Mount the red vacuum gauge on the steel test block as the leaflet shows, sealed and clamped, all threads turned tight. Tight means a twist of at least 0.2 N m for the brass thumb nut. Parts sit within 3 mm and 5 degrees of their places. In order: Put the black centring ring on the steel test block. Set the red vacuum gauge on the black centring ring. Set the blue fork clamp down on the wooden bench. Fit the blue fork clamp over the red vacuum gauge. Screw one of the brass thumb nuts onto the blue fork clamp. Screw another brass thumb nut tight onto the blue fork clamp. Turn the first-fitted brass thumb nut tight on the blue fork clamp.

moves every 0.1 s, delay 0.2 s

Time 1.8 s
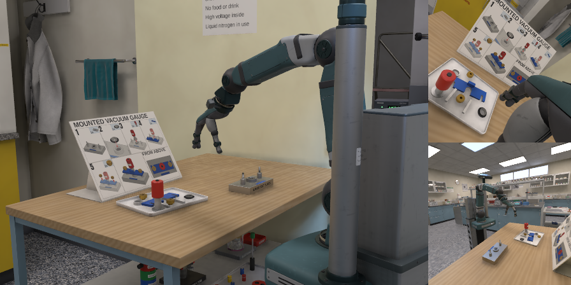C510 R492566608500600499439500579096t515488623i521606624m504606625e566495520

hold
R500498500
R500492500e500493500
R500485500e500484500
R500478500e500478500
R500474500e500477500
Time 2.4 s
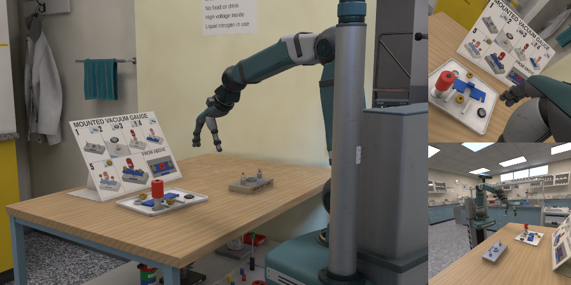C510 R492563608500600499439500579096t515488623i521606624m504606625e566494520

R500473500e500477499
R500475500e500477500
R500478500e500478500
R500478500e500478500
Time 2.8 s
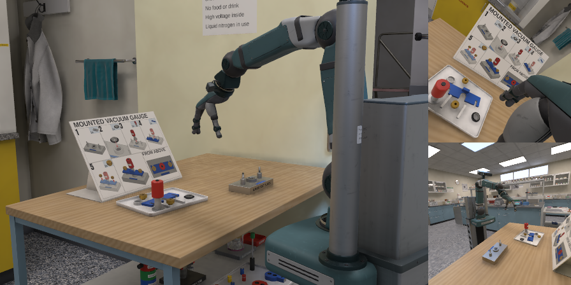C510 R492553608499600499439500579096t515488623i521606624m504606625e567484520

R500479500e500478500
R501477500e500478500
R501479500e500478500
R500479500e500478500
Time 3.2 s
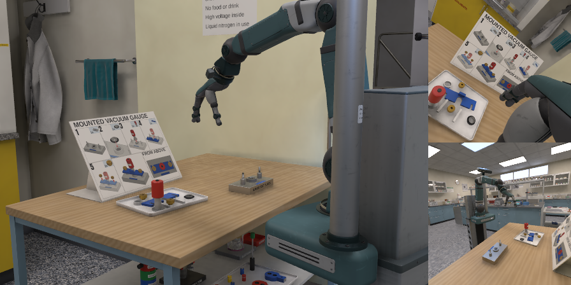C510 R492543608500600499439500579096t515488623i521606624m504606625e567475520

R500482500e499478501
R500487500e499481501
hold
hold
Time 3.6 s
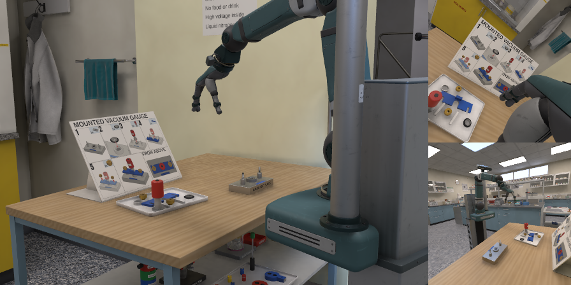C510 R492535608500600499439500579096t515488623i521606624m504606625e567466520

hold
hold
hold
hold
Ri499500500m500491500
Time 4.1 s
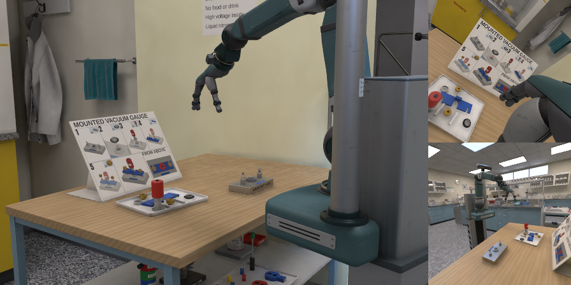C510 R492535608500600499439500579096t515488623i521606624m504606625e566464520

Ri497500500m500470494
Ri495500500m501447474
Ri495500500m502450453
Rm502470457
Rm501491475
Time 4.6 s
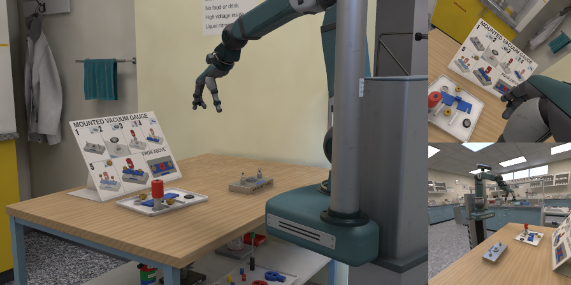C510 R492535608500600499439500579080t515488623i517605624m505562610e566464520

hold
hold
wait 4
R494510509t500504501i500492501
R489522518t500511501i500483498
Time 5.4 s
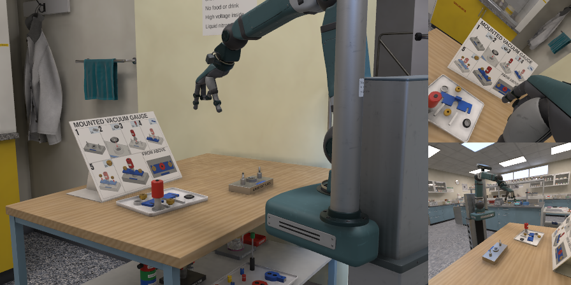C510 R492535608500600499439500579072t515488623i515605624m506544575e566464520

R484534526500501500500t500513501i500484496
R484539528t500512499i500485487
R485543528t500511493i501487485
R486545526t500512486i501489489
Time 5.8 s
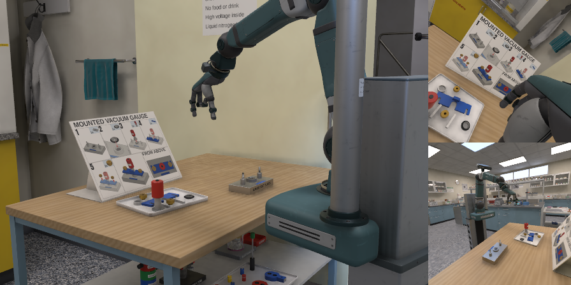C510 R488542615500600499439501579054t515498624i515589622m506544575e561465527

R487547524500501500500t500511484i501490495
R489548522t501511488i501491499
R490549520t501511494i501495499
R492550519t501510498i500496500
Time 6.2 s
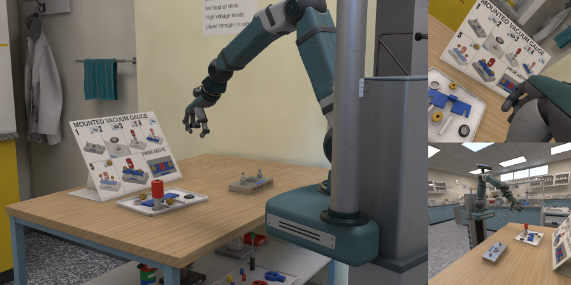C510 R482561625500600499440501580031t516513612i516574608m506544575e551471541

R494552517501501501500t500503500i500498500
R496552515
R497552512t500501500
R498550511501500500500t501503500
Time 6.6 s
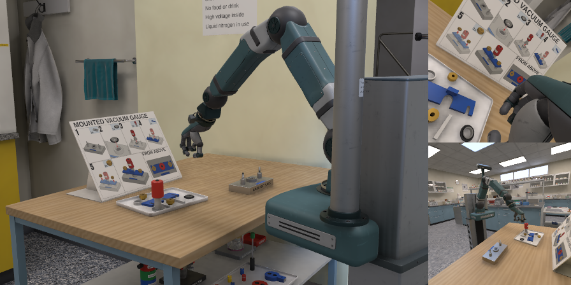C510 R479582633500600499441501581016t517524606i517567608m506544575e542480554

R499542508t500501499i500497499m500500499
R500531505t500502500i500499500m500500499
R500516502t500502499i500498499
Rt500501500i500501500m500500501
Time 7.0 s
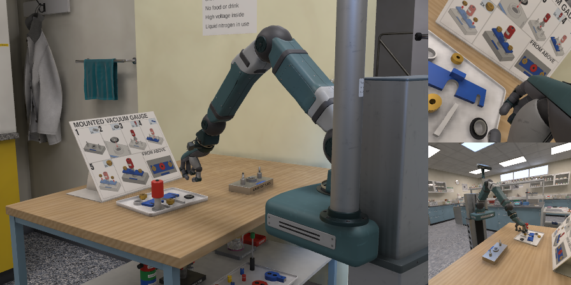C510 R478602638501600500441501581015t517526606i517567608m506544574e536491563

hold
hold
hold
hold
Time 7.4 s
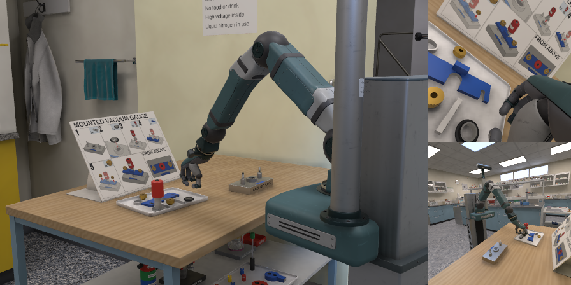C510 R478606638500600500441500581013t517527606i517567607m506543574e535493565

hold
R499501492
R498501485500499500500
R498501482500498500500
R498501485500498500500
R498501491
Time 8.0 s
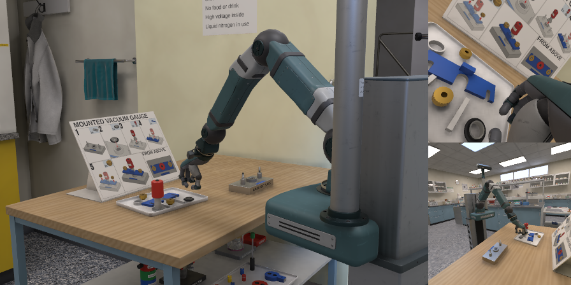C510 R477606635500600500440500580013t517527606i517567607m506543574e535492564

hold
hold
R500500500
R500502500
R500509500
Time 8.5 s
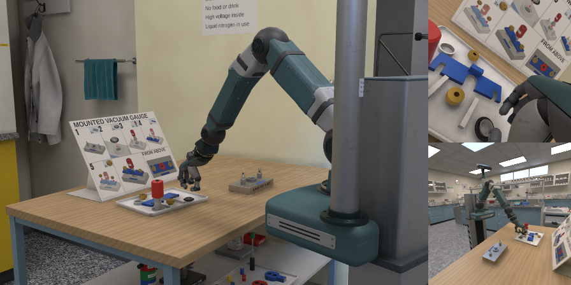C510 R477607631500600500439500579013t517527606i517567607m506543574e534491562

R500515500
R500518500
R500516500
R500510500
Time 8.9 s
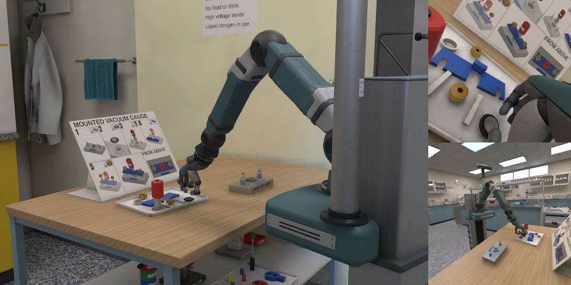C510 R477611631500600500439500579013t517527606i517567607m506543574e533493563

hold
hold
Rt501505500i501496500
hold
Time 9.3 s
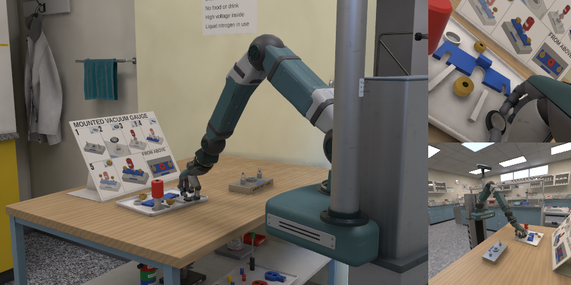C510 R476614631500600500439500579013t517527606i517567607m506543574e532495565

Ri500496500
Rt500499500i499500500
Rt500501499i500497499m500500498
Rt500502498m500500497
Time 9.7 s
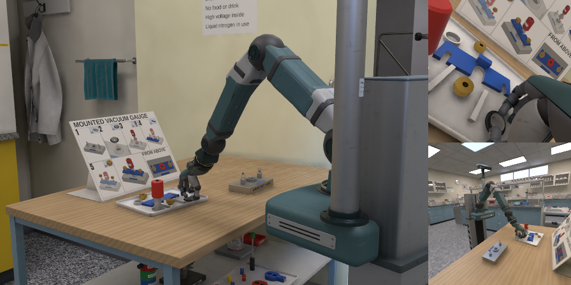C510 R476614631500600500439500579010t517529607i518565608m506543574e532495565

Rt500503499i500496499m500500497
Rt500504499m500500497
Rm500500497
Rm500500497
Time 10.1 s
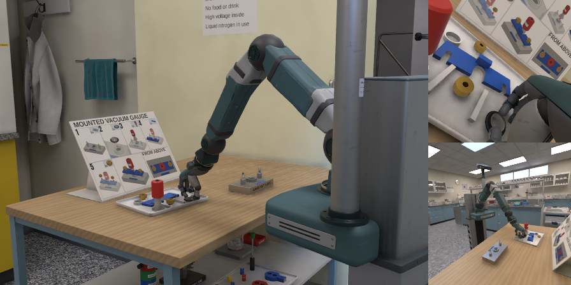C510 R476614631500600500439500579010t517529607i518564608m506544571e532495565

Rm500500497
R500499500
R502491502i501496498m500500497
R505483506500501500500
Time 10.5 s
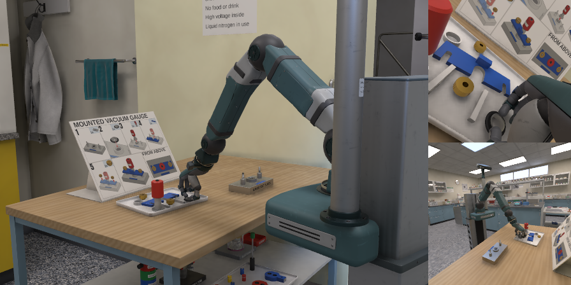C510 R476614631500600500439500579010t517529607i518564608m506544568e532495565

R512480514500503500500
R520483522500505500500
R528484531500508500500
R533484536500509500500
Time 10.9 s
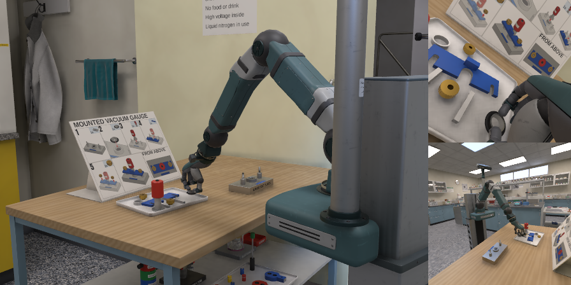C510 R480608635500600500442500581010t517529607i518564608m506544565e535492564

R536482538500509500500
R536482539500509500500
R536482539500509500500
R537482538500508500500
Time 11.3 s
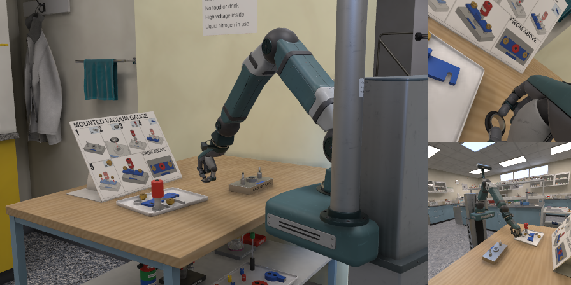C510 R493601649500600500452500588010t517529607i518564608m506544565e541491567

R538484536500508500500
R540488534501508500500
R545497528501509500500
R548505520500509500500
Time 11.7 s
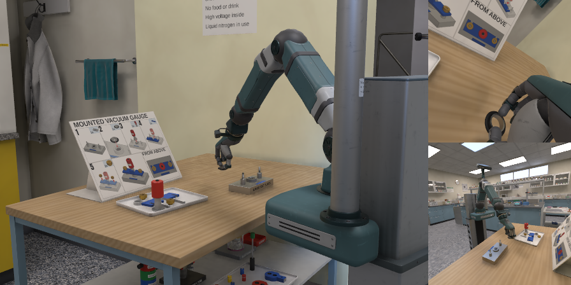C510 R508594664500600500463500593010t517529607i518564608m506544565e548492571

R547510512500508500500
R541514507500506499500
R529516504500504499500
R517516502500503500500
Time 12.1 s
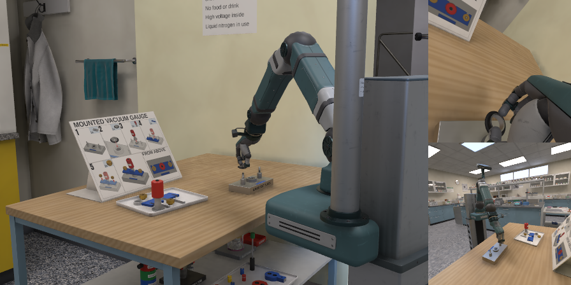C510 R526596671500600500475500597010t517529607i518564608m506544565e555493575

R508511501
hold
R501500500
hold
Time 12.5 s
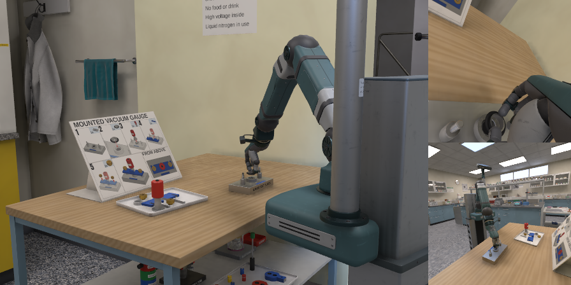C510 R532602672500600500478500598010t517529607i518564608m506544565e558495577

R500501500
R500505500
R500510500499501500500
R499510500
R499507501
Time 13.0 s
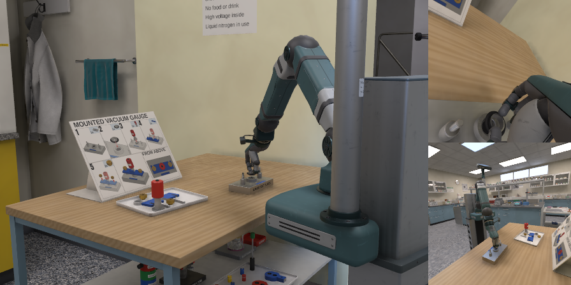C510 R533602672500600500478500598010t517529607i518564608m506544565e558496577

R500503500500500500500
hold
hold
hold
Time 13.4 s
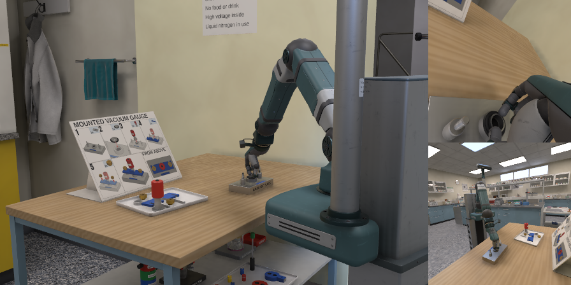C510 R532606672500600499479501598010t517529607i518564608m506544565e558497579

R500500500t500502499i500498500
Rt501500500i500499500
Rt500498500i500502500
Rt500495500i500505500
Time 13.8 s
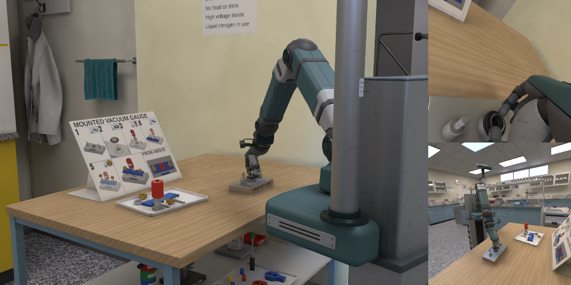C510 R532606672500600499479501598010t517529607i518564608m506544565e558497579

Rm500500501
Rt499497500i499504500m500500505
Rm500500506
Rm500500506
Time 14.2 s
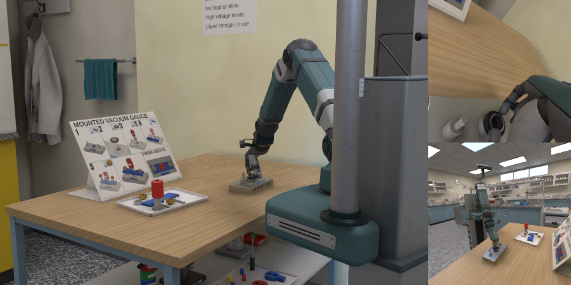C510 R532606672500600499479501598016t517525607i518568608m506544565e558497579

R500494500m500500504
R500483500m500500503
R500476500
R500476500
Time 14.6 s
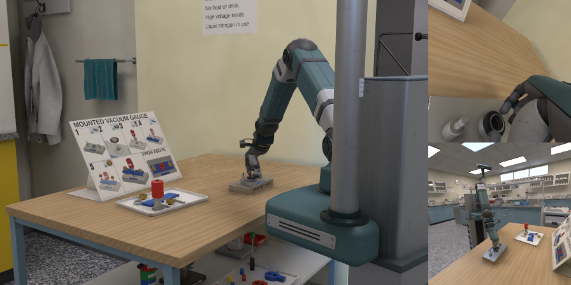C510 R532605672500600499479501598018t516524607i517570608m506543572e558497579

R500483500
hold
hold
R500500500
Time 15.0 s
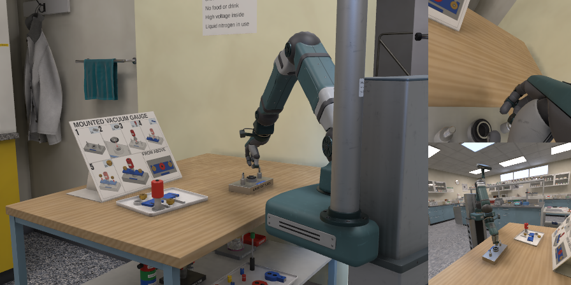C510 R532596672500600499479501598018t516524607i517570608m506543574e558493575

hold
Rt501500501i500501502m500500501
Rt501495508i499508510m499501512
Rt501482516i501522517m498511532
Rt501472515i503529513m498540546
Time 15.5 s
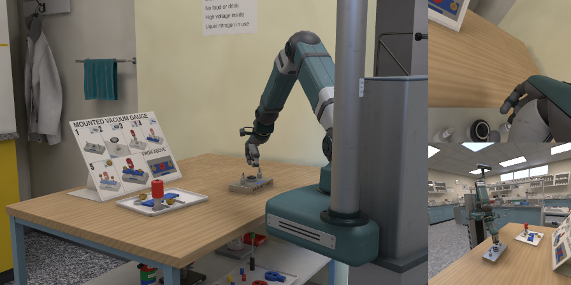C510 R532596672500600499479501598019t517524608i517571609m506543575e559492575

Rt499471508i504522506m499559537
Rt499482501i504510500m500543518
Rt498492499i502506499m501524502
Rt498496499m500511499
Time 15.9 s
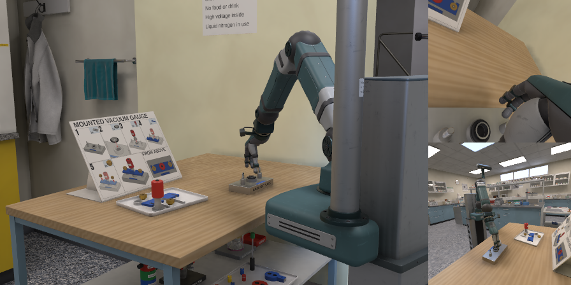C510 R532596672500600499479501598087t517494624i519602625m504589625e559493575

hold
hold
hold
R490492491500498500500t500512501i500488501m500487500
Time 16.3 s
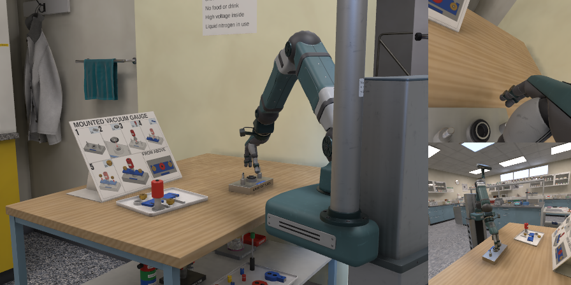C510 R532596672500600499479501598096t515487623i521606624m504605625e559493575

R479484482500496500500m500487500
R469477474500493500500t500515501i500487500m500488500
R464476470500492500500t500513500i500489500m500488500
R460478467500491500500t500513500i500487500m500488500
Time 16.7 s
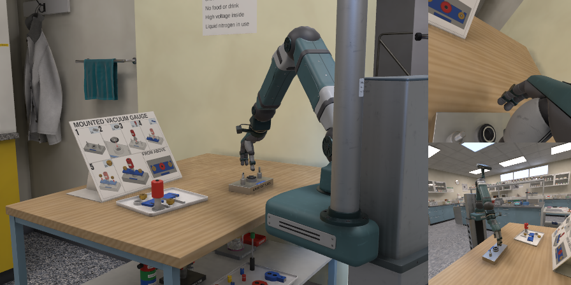C510 R527591668500600499475501597081t515498624i521594625m504594625e557490572

R458482466500491500500t500504500i500497500m500499500
R456487465500490500500t500514500i500491500m500496500
R456491464500490500500t500502500i500498500m500499500
R455496463500490500500t500512499i500491500m500493500
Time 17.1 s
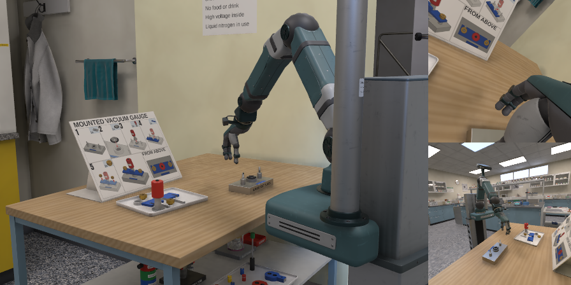C510 R511583654500600499463501593060t515510624i521584625m504585625e553482562

R454500462499490500500t500497500i500501500m500497500
R455502463499489500500
R455503463500489500500
R455502463500489501500
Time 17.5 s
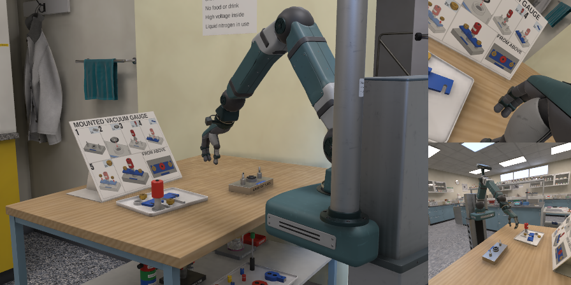C510 R493582640500600499449501586047t515517624i521578625m504580625e548479555

R455502462500489501500
R455503462500489500500
R455503462500489500500
R455503463500490500500
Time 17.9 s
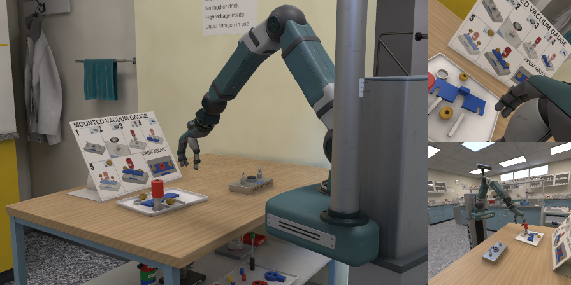C510 R475583625500600500436500577052t515513625i521581625m504580625e542479551

R457503464500490501500
R464502469500492500500
R473501477500494500500
R485500487
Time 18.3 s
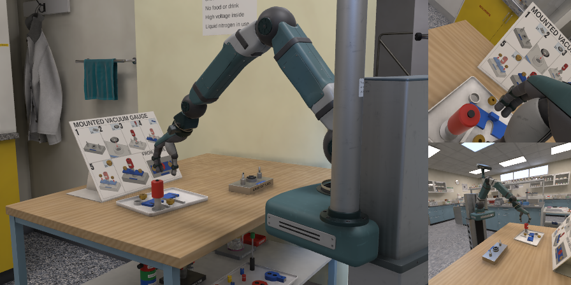C510 R457584611500600500426500567052t515513625i521581625m504580625e535480547

R494500494500499501500
R499500498
R500500500500500500500
hold
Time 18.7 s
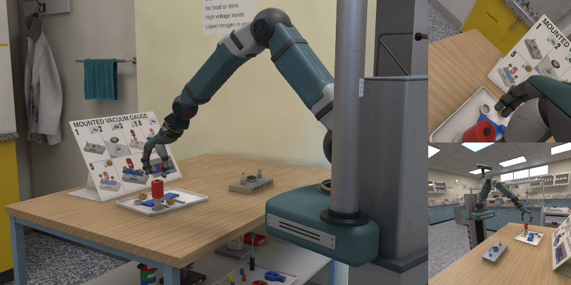C510 R452584606500600500423500564052t515513625i521581625m504580625e533481545

R500500500
R500502500
R501509500
R502518500
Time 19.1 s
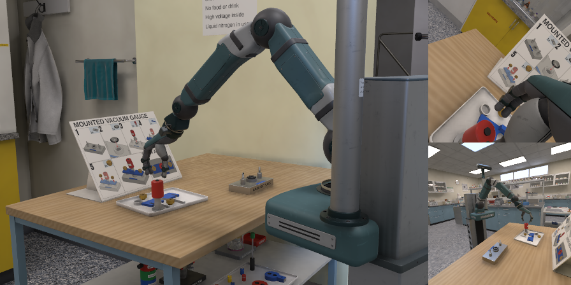C510 R452584606500600500423500564052t515513625i521581625m504580625e532481545

R501521500
R500519500
R500518500
R501515500
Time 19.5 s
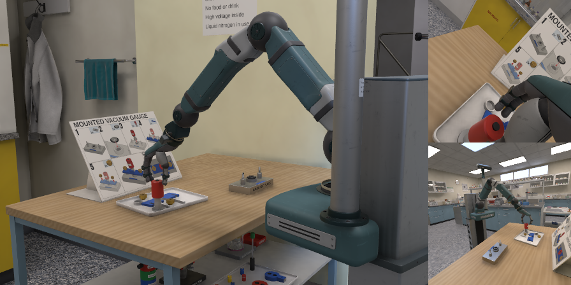C510 R452591606500600500423500564052t515513625i521581625m504580625e531483547

R501510500
hold
hold
Rt500506500i500494500m500494500
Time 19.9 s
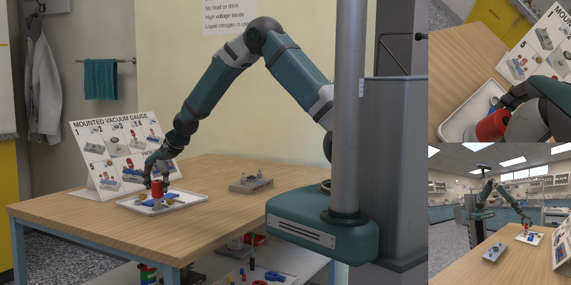C510 R453596606500600500423500564052t515513625i521581625m504580625e528486549

Rt500512500i500488500m500488500
Rt500501500i500498500m500498500
Rt500508498i500496499m500498499
Rt501517496i500490498m500495498
Rt502527493i500482496m500490498
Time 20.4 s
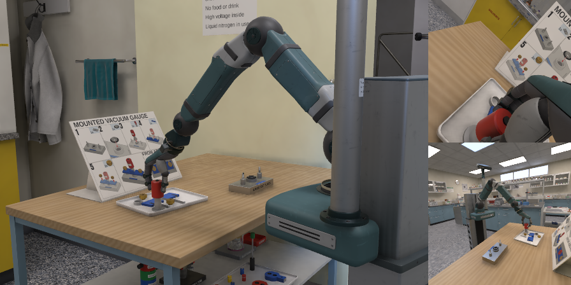C510 R453596606500600500423500564037t515521625i521573626m504572625e528486549

Ri500484496m500491498
Rt502523493i499484496m500491498
Rt502522493i499485496
Rt502521494i499487497m500493498
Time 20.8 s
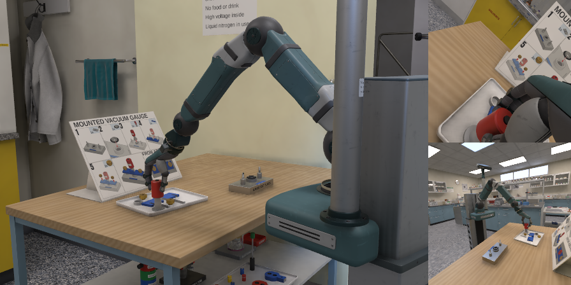C510 R453596606500600500423500564030t515525624i521570625m504571625e528486549

Rt502519495i500488497
Rt501517495m501494498
Rt501516496i500489498
R500498500t501514497i499491498m501495499
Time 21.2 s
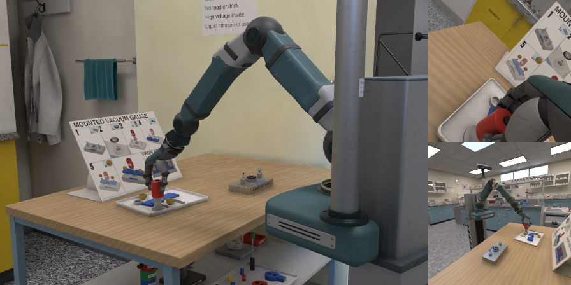C510 R453596606500600500423500564031t515525624i521570625m504571625e528486549

R502490502m500495499
R505481504500501500500t501513497
R513477511500503500500i500492498
R521477517500505500500t501512497m500496499
